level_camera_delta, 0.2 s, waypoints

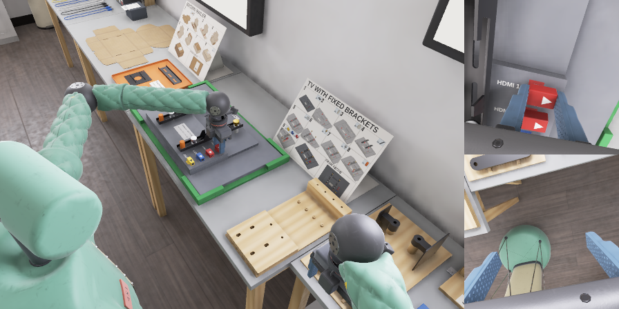R 210 729 333, 0 100 0, 54 0 -84, 110. L -51 946 1024, 0 100 1, 54 1 -84, 33. Camera 1019, 0 69 72, 100 0 0

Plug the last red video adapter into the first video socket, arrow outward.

R500500500500500500500 L500516499499500500490
